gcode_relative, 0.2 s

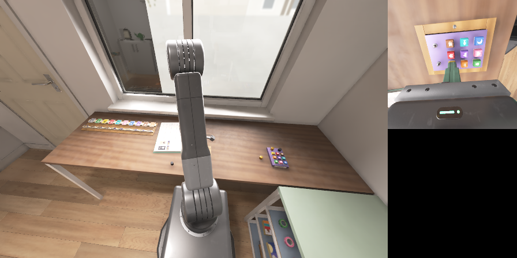R 415 36 46, 0 0 -100, -100 0 0, 0. Base. Camera -90 8 739, 71 7 -70, 10 -100 0

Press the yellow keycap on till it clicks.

G91 G1 X1.0 Y0.1 Z8.4 A0.0 B0.0 C0.0 S0.2
